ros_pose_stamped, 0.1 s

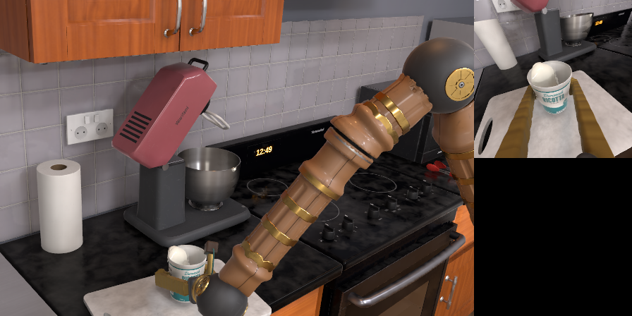R 673 482 60, 81 -38 -44, -42 -91 0, 87. Camera -184 1186 806, 66 -66 -36, -68 -73 8
pose: {position: {x: 0.6725, y: 0.4817, z: 0.0596}, orientation: {x: 0.828, y: -0.184, z: 0.517, w: 0.115}}
gripper: {position: 0.0867}

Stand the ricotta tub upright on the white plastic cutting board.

pose: {position: {x: 0.6723, y: 0.4822, z: 0.0509}, orientation: {x: 0.827, y: -0.186, z: 0.519, w: 0.112}}
gripper: {position: 0.0761}
